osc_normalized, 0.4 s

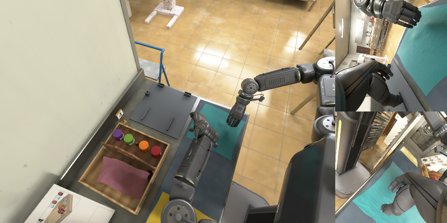R 328 -304 39, 0 0 -100, -7 100 0, 38, tips 12 14 105, 18 64 105, 3 65 105, -11 65 102, -23 66 92. L 504 -143 111, 50 2 -87, -9 100 -3, 50, tips 13 -8 104, 18 -70 105, 3 -71 105, -11 -71 102, -23 -73 92. Base. Camera 391 239 857, 29 -44 -85, -86 -51 -3

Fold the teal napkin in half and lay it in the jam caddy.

[-0.013, 0.109, 0.006, 0.004, -0.003, -0.035, -0.20, -0.001, -0.030, 0.000, 0.000, 0.028, 0.000, 0.000, 0.028, 0.000, 0.000, 0.030, 0.001, -0.001, 0.027, 0.001, 0.000, 0.000, 0.000, 0.000, 0.000, 0.000, -0.24, 0.000, 0.000, 0.000, 0.000, 0.000, 0.000, 0.000, 0.000, 0.000, 0.000, 0.000, 0.000, 0.000, 0.000, 0.000, 0.000, 0.000, 0.000]
